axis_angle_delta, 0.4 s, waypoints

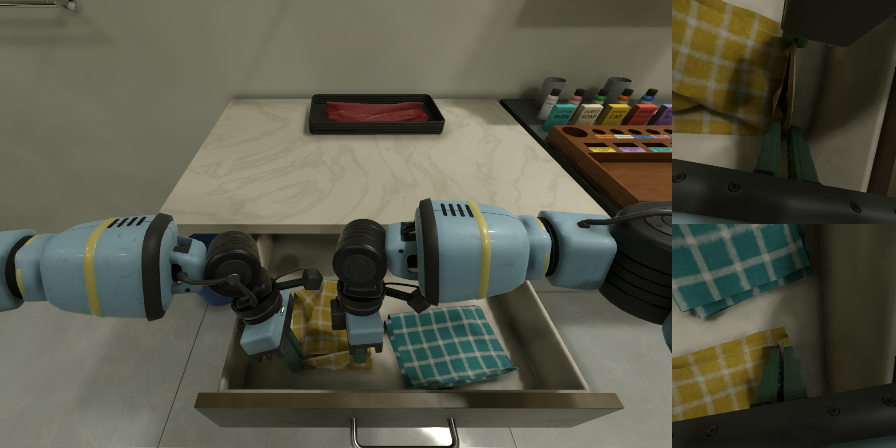R 419 -40 703, -26 -2 -97, -96 -7 26, 3. L 408 66 704, -28 -34 -90, -96 -1 30, 9. Base. Head 0 45. Camera 229 0 1200, 71 0 -71, 0 -100 0

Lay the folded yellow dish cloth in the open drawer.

right position: -0.1 0.0 -0.4; rotation: 0.00 0.93 0.38 1.4; gripper: 0.3
left position: -0.3 0.0 -0.4; rotation: -0.10 0.97 -0.23 0.2; gripper: 0.8
base: 0.1 0.0 0.0
